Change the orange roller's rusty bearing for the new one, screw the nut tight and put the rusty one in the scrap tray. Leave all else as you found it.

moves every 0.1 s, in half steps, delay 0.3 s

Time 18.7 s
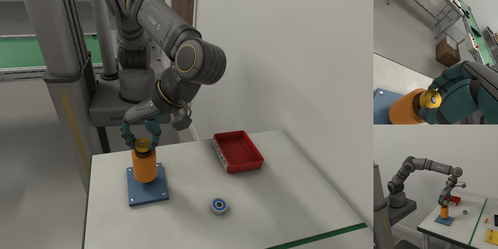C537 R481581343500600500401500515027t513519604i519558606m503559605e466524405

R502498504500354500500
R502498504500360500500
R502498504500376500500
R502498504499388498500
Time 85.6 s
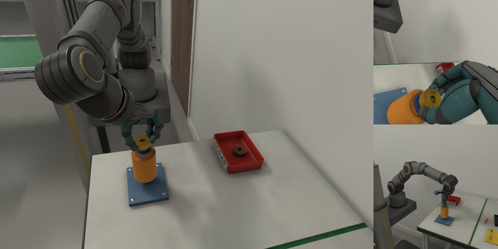C537 R481580343501600500568500574027t513519604i518558605m504559605e463529400

R503502501501620502500
R503502501500640500500
R502500499500648500500
R502500499500650500500
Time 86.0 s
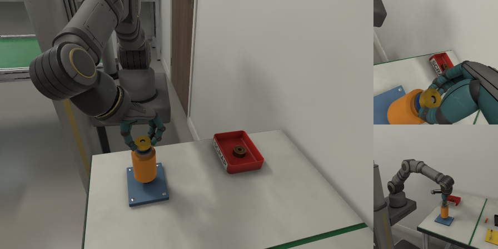C537 R481580343501600500584500554027t513519604i518558605m504559605e462524404

R502502499500648500500
R502502499500634500500t503517496m500496499
R500502500498622501500
R500502500498610501500
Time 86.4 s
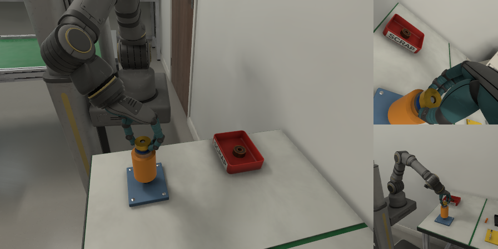C537 R481580343500600500596500473027t513519604i519558605m504559605e461513422

R502502499498600501500
R504502500498592501500t503515496i498487497m500494499
R504502498498588501500
R504502498499594503500
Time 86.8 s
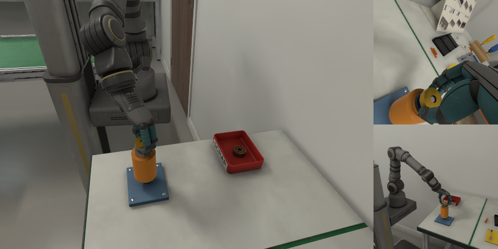C537 R481580343500600501551501414027t513520604i519559605m504560605e460508438

R502502499499602503500
R501500497499610503500
R501500497499624503500
R501500497500638504500
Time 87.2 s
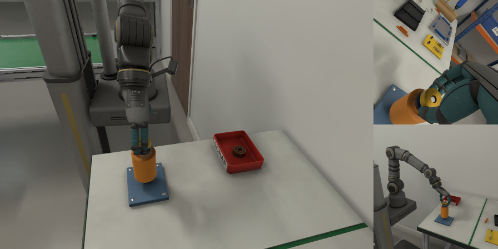C537 R481580343501600501500501400027t514520604i517559605m503560605e460508441

R501500497500648504500t501515496e562536405
R499500498500650504500
R500500500502650504500
R500500500502644504500
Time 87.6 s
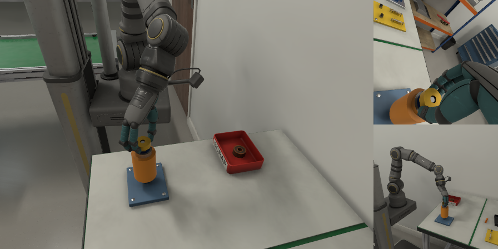C537 R481580343502600501436502423027t514520604i517559605m503559605e466509433

R503500501502622504500
R503500501501592502500
R503500501503554501500
R503500501503526501500
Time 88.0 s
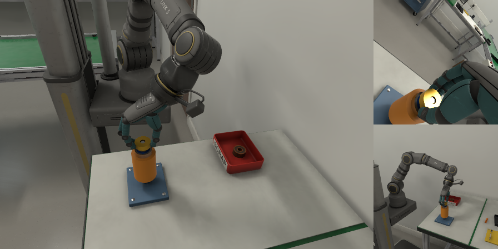C537 R481580343501600500400501500027t513519604i517558605m503558605e476518416

hold
hold
hold
R503500501500494500500t501512498i500492498m500497499
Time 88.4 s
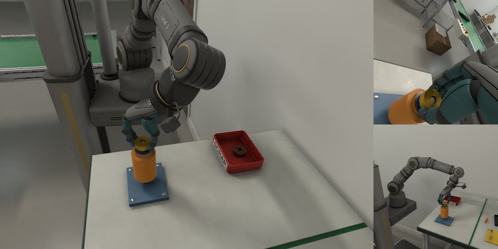C537 R481580343500600500408500540027t513519604i517558605m503559605e480525408

R503498501500486500500t500503500i500498500m500499500
R503498501500466500500t500499500i500501500m500501500
R502498499500444500500t500499500i500501500m500501500
R503500501500412500500t500498500i500501500m500502500
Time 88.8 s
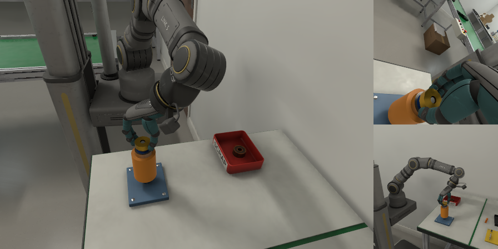C537 R481580343500600500408500540027t513519604i517558605m503559605e480526408

R503498501500382500500t499498500i500502500m500503500
R504498503500362500500t499494500i500507500m500507500
R504498503500354500500m500505500
R504498503500352500500t500497500i500504500
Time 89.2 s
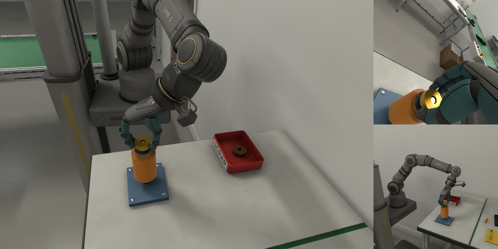C537 R481580343500600500400500504032t514517605i517561606m503561606e478521414

R502498504500354500500t500499500
R502498504500366500500
R501500502499380498500
R501498502499392498500
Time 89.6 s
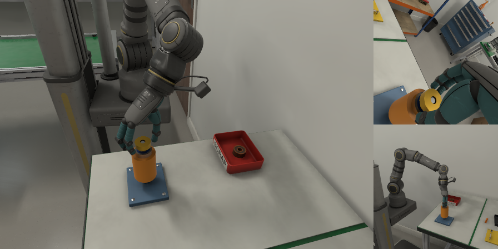C537 R481580343500600501431501428042t513512605i517567606m503566606e469511430

R499498498499400498500
R497496499497406499500
R498498496497410499500
R498496496498404496500
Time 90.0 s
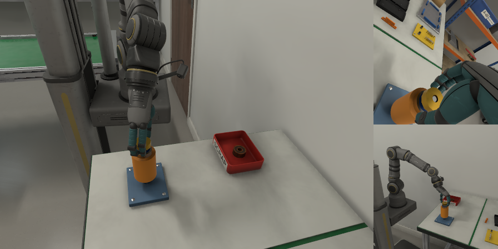C537 R481581344499600502495502400042t513512605i517566606m503566606e461508440

R501496497498396496500
R503496496498384496500
R503496496498372496500e508524409
R503498496499360498500
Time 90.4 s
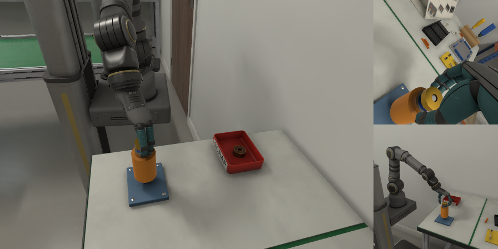C537 R481581344498600501548502412042t513512605i517566606m503566606e460508439

R502498499501354497500
R500500500503352496500
R498500501504352498500
R498500501504360498500
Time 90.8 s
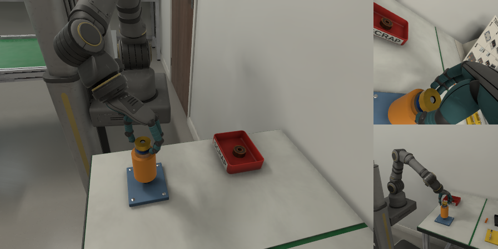C537 R481580343498600499595501469042t513512605i517566606m503566606e462511426

R498500501502384499500
R499500503502416499500
R501500502503452501500
R501500502
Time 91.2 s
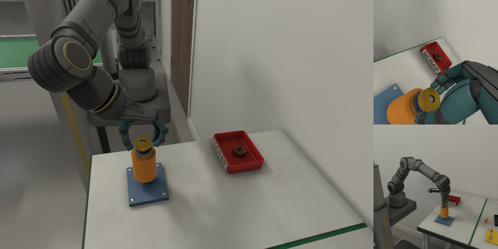C537 R481580343500600499586500551042t513512605i517566606m503566606e463522407

hold
hold
R501500502500500500500
hold
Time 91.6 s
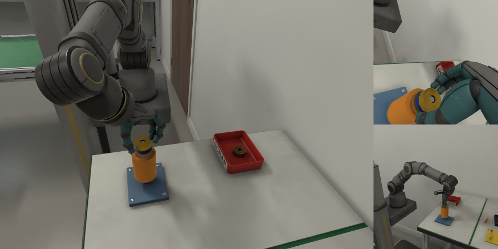C537 R481580343500600500568500573042t513512605i517566606m503566606e464529400

Rt500502500i501498500m500498500
Rt500506500i501495500m500494500
Ri500494500
Rt500505500i500494500m500494500
Rt500505500i500493500m500494500
Rt500505500i500495500m500494500
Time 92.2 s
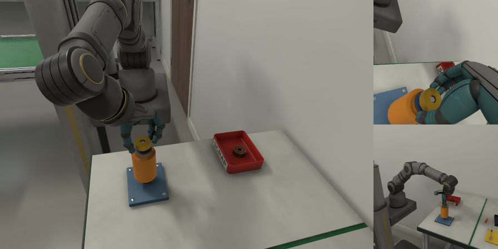C537 R481580343500600500568500573036t513515605i518564606m503563606e464529400

Rt500503499i500496499m500498499
Rt500509498i499493498m500497498
Rt501516496i499490497m501496498
Rt501517496i499489497m501495498
R502498499500502500500t501518496i500487497m500493498
R503498501500520500500m500493498
R503498501500546500500t502517496
R503498501498584501500
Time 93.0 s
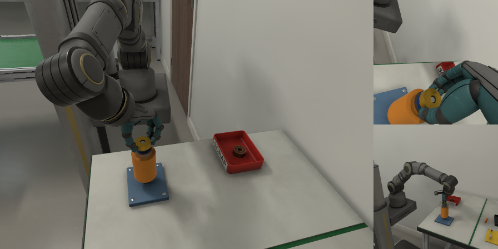C537 R481580343500600500568500573027t513519604i518559606m504559605e464529400

R503498501498616501500
R503498501500638500500
R503498501500646500500
R503498501500648500500
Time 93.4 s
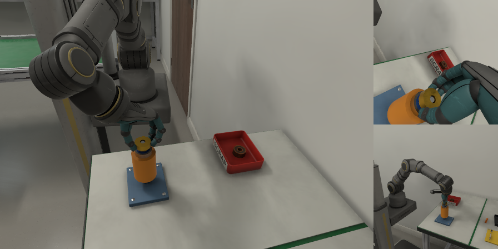C537 R481580343500600500587500549027t513519605i519558606m503558605e463525404

R501500502500648500500
R501500502499638498500
R501500502498624501500
R501500502498612501500
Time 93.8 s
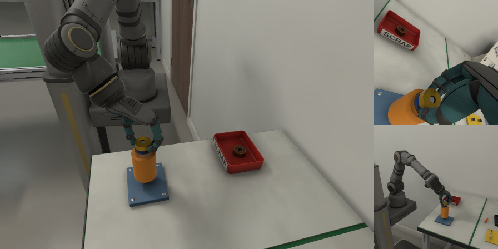C537 R481580343499600500594501466027t512518605i519558606m503558605e462513421

R502500499498600501500t504517495
R502500499498592501500
R503500501499588503500
R504500500499592503500
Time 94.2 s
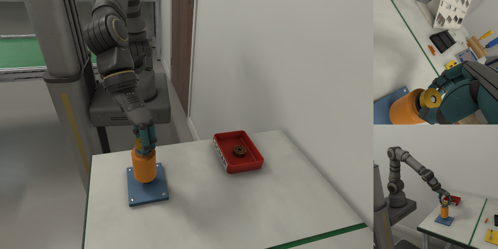C537 R481580343500600501547501412027t512519605i519559606m503559605e460508437

R504498498499600503500
R501498497499608503500
R501498497500622504500
R501498497498636505500
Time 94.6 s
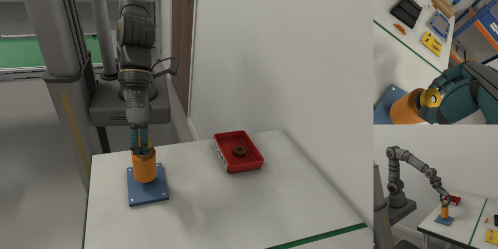C537 R481581343501600501495501400027t513520604i519559606m503559606e460508441

R501498497498646505500e560532410
R500498500500648504500
R500498500502650504500
R500498500502646504500
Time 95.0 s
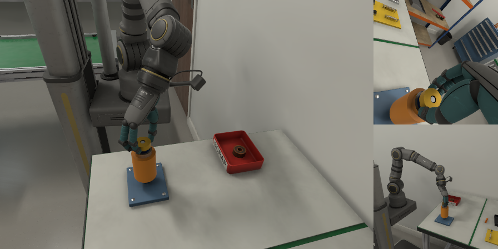C537 R481581343502600501430502428027t514519604i519559606m503559606e466509434

R503500501502626504500
R503500501502598504500
R503498501501562502500
hold
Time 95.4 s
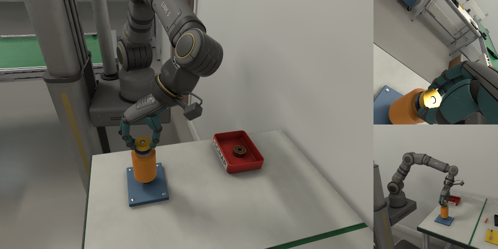C537 R481581343501600500400501506027t514519604i519558606m503558605e476518417

Rt502514497i498490497m500494498
Rt502516496i498489496
Rt502517496i499488496
hold
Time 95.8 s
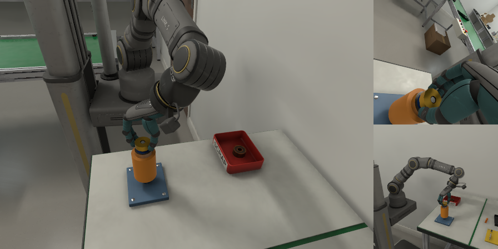C537 R481581343500600500409500541027t513519604i519558606m503558606e480525408

R503498501502498499500t501509498i500493499m500496499
R503498501502492499500t500501500i499499500m500499500
R503498501500480500500t500499500i499501500m500501500
R503498501500460500500t500498500i500501500m500502500
R503498501500432500500t500498500i500502500m500502500
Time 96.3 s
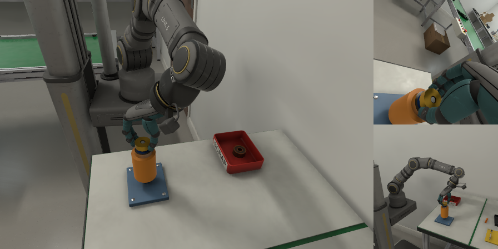C537 R481581343500600500409500541027t514519604i518559605m503558606e480526408

R503498501500398500500t500497500i500502500m500503500
R503500501500372500500t499495500i500506500m500506500
R501500502500358500500m501505499
R504500503500352500500i500504499
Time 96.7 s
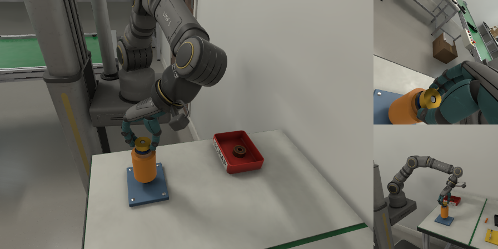C537 R481581343500600501402500521032t514517604i518561606m503561606e479522412

R502498504498352501500
R502498504498358501500
R502498504497372499500
R501498502499386498500i500499500
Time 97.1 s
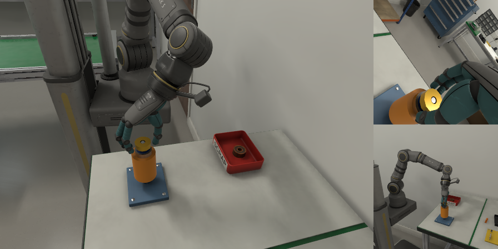C537 R481581343500600501416501446041t513513604i518567606m503566605e471512427

R500498500499398498500
R499498498499404498500
R499498498499410498500
R499498498499408498500
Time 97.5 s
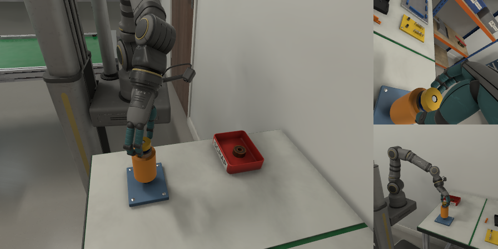C537 R481581343500600501478501402042t513512604i517567605m504566605e461508440

R499496498499402498500
R500496496498394496500
R503496496498380496500
R503496496498368496500e508526403
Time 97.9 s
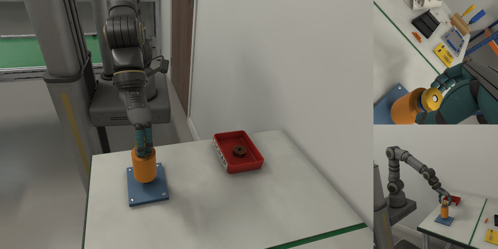C537 R481581344499600501533502406042t513512604i517566605m504566605e460508440

R501496497498358496500
R499498498500352496500
R500500500503350496500
R501502502504350498500
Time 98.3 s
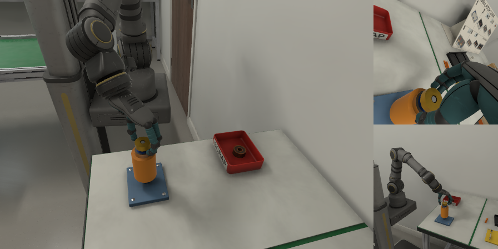C537 R481581344498600500584502447042t513512604i517566605m504566605e462510429

R501500502504368498500
R498500501502392499500
R498500501503428501500
R501500502503462501500
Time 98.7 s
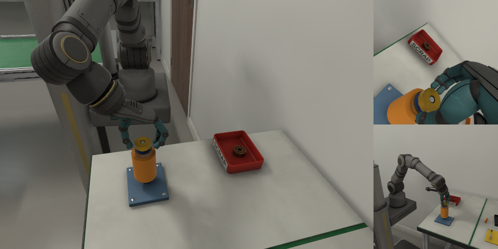C537 R481580343500600499595501530042t513512604i517566605m504566605e462520410

R501500502
hold
hold
hold
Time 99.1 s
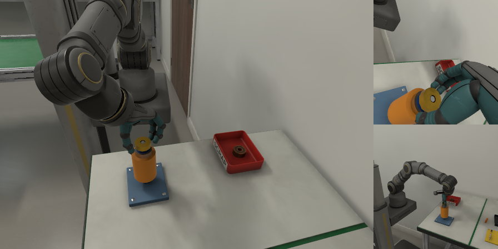C537 R481580343500600500569500572042t513512604i517566605m504566605e464528400

Rt500504500i500497500m500497500
Rt500505500i500495500m500495500
Rt500505500
Rt500505500i500496500m500495500
Rt500504500i500496500m500496500
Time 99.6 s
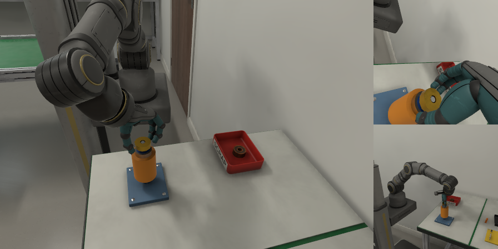C537 R481581343500600500568500573039t513513605i517565605m504565605e464529400

Rt500504500i500499500m500496500
Rt499500500m499500500
Rt500506499i500497500m500499500
Rt501512497i500492499m500497499
Rt501514496i500491498m500496498
R503500501500506500500t501515497i500490498m500494499
R503498501498526501500t501514497m500494499
R503498501498556501500i499490498
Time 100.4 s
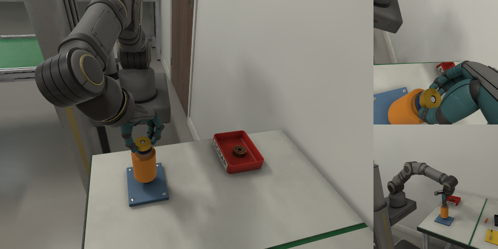C537 R481581343500600500568500573029t513519604i518560605m503560605e464529400

R503498501498594501500t502515496
R503498501500624500500
R503498501500642500500t502516496i499490497
R503498501500648500500i500489497
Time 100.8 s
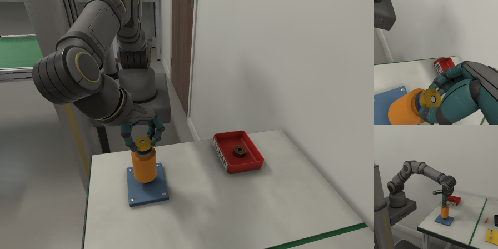C537 R481581343500600500577500564027t513519604i518560605m503559605e463526402

R503500501500648500500
R503500501500646500500
R503500501498634501500
R503500501498620501500
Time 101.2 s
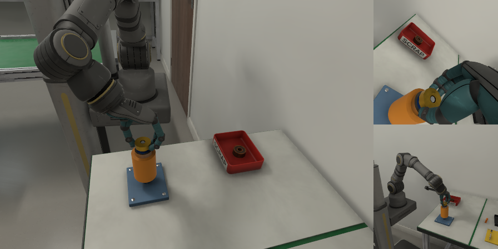C537 R481581343499600500600501492027t513519604i518559605m503558605e462515418

R503500501498608501500
R502500499498598501500
R502500499498592501500
R504500498498588501500m501494498
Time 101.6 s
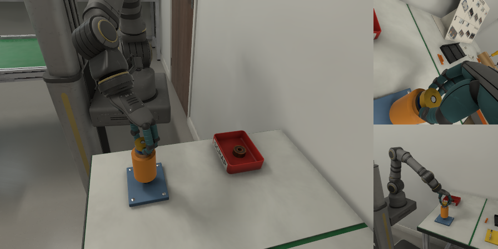C537 R481581343500600501563501422027t512520604i519559605m503559605e460509435

R504500498499592503500
R502498499499598503500
R501498497497608504500
R501498497498622505500
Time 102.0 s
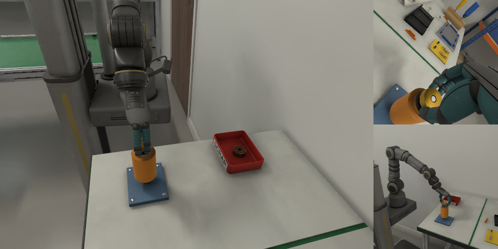C537 R481581343501600501512501401027t512520604i519560605m503559605e460508441

R501498497500636504500
R501498497500646504500e563536406
R499498498500650504500
R499500498500650504500
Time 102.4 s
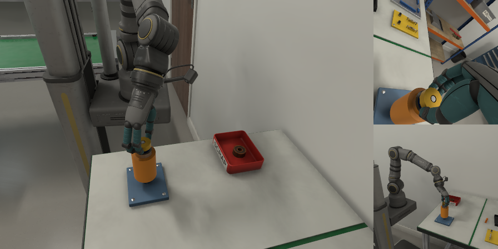C537 R481581343502600501453501412027t512520604i519560605m504559605e464509437

R500500500502644504500t504516496i498489498
R500498500502622504500
R500498500502592504500
R502498499501554502500
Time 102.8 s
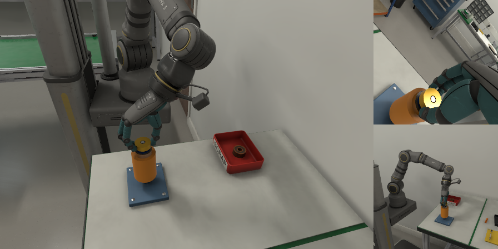C537 R481581343501600500402501479027t512520604i519559605m504559605e474515421

hold
hold
R500498500503502501500
hold
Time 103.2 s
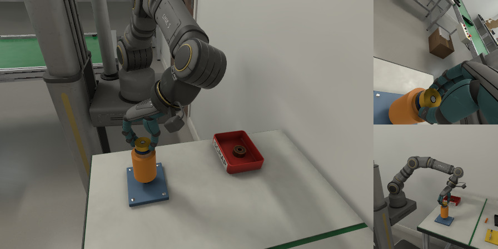C537 R481581343500600500407500537027t513520604i517560606m504559605e480525409

hold
Rt503515496
R501500502500494500500t501507499i500495499m500497499
R500500500500486500500t500499500i500501500m500501500
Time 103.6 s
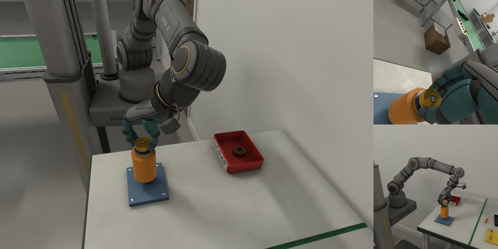C537 R481581343500600500409500540027t513520604i517560606m504559605e480526408

R502498499500468500500
R502498499500446500500t500499500i500502500m500502500
R503500501500410500500t500498500i500502500m500502500
R503500501500382500500t500497500i500504500m500503500e454436583
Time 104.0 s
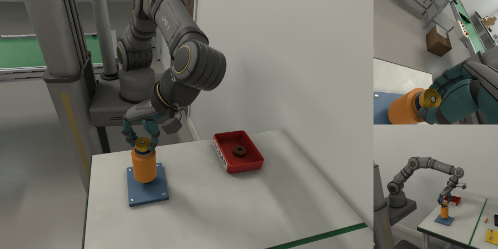C537 R481581343500600500407500536029t513518605i517561606m503559605e480525409

R504498503500362500500t500494500i500505500m500506500
R504498503500354500500t499495500m500505500
R504498503500352500500t499497500
R504498504500354500500
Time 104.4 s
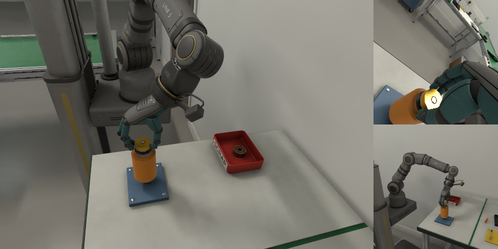C537 R481581343500600501401500484035t513516605i517564606m503562605e477518417

R502498504497366499500
R502498504499380498500
R501498502499392498500
R500498500499402498500
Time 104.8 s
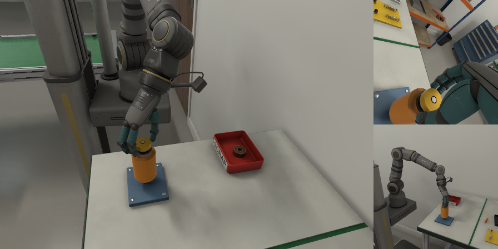C537 R481581343500600502448501415042t513512605i517566606m503566605e466509433

R499498498497408499500
R496498497497410499500
R499498498499404498500
R501496497498396496500
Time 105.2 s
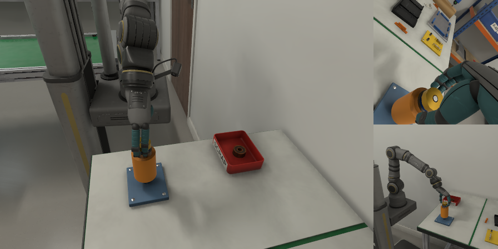C537 R481581344499600501509502400042t512512605i517567606m503566605e460508441

R503496496498384496500
R503496496498370496500
R503496496500360496500
R502498499501354497500
